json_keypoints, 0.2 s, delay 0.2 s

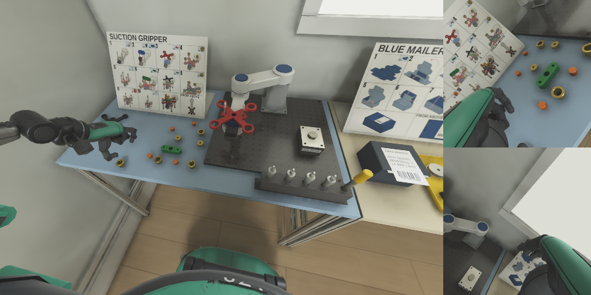R 478 -213 498, 0 0 -100, 100 0 0, 96, tips 15 -12 123, 21 106 124, 4 106 125, -13 107 122, -28 104 102. L 393 403 53, 1 4 -100, -95 32 1, 33, tips 16 -14 108, 15 -80 109, 7 -44 74, -10 -40 65, -22 -39 60. Base. Head 11 45. Camera 139 16 481, 59 14 -80, 19 -98 -3
{"right": {"points": [477.3, -212.4, 618.0, 419.5, -213.0, 497.9, 535.5, -213.0, 498.1], "thumb": [14.9, -12.0, 123.1], "index": [21.1, 105.6, 124.2], "middle": [3.9, 106.3, 125.3], "ring": [-12.5, 106.7, 121.6], "little": [-28.1, 104.4, 102.2]}, "left": {"points": [392.3, 398.2, 173.4, 368.2, 411.0, 53.6, 418.1, 394.4, 53.3], "thumb": [15.7, -14.2, 108.4], "index": [15.5, -79.7, 109.4], "middle": [6.5, -43.8, 73.7], "ring": [-9.6, -39.9, 65.5], "little": [-21.5, -39.1, 59.8]}, "base": [0.0, 0.0, 0.000], "head": [0.194, 0.784]}

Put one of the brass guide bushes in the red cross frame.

{"right": {"points": [477.5, -212.3, 618.1, 419.8, -212.9, 498.0, 535.8, -212.9, 498.2]}, "left": {"points": [365.2, 433.2, 136.9, 341.2, 442.2, 16.8, 390.2, 424.2, 17.0], "thumb": [15.6, -14.1, 108.5], "index": [15.1, -78.9, 109.3], "middle": [6.6, -43.8, 73.8], "ring": [-9.6, -39.9, 65.0], "little": [-21.4, -39.1, 59.9]}}
